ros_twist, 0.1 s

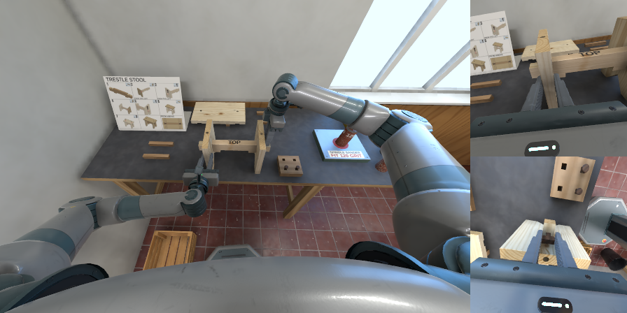R 603 -183 160, 1 8 -100, -100 9 0, 29. L 555 91 124, 94 -9 -32, -9 -100 1, 26. Base. Head -4 54. Camera 128 -5 703, 58 -4 -81, -7 -100 0

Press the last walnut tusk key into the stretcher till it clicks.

right_twist: {linear: {x: 0.000, y: 0.001, z: -0.042}, angular: {x: 0.00, y: 0.00, z: 0.00}}
right_gripper: {position: 0.019}
left_twist: {linear: {x: 0.000, y: 0.000, z: 0.000}, angular: {x: 0.00, y: 0.00, z: 0.00}}
left_gripper: {position: 0.015}
cmd_vel: {linear: {x: 0.000, y: 0.000}, angular: {z: 0.00}}
head: {pan: 0.00, tilt: 0.00}
